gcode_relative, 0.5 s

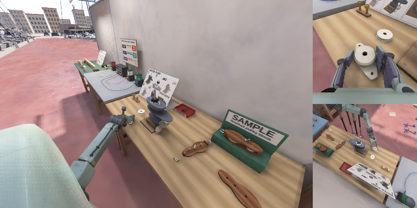R 604 672 811, 66 52 -54, 62 -78 0, 59. Base. Head 41 32. Camera 223 59 1369, 64 56 -53, 66 -75 0

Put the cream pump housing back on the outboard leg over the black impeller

G91 G1 X-0.5 Y-0.6 Z25.9 A0.0 B0.0 C0.0 S51.4
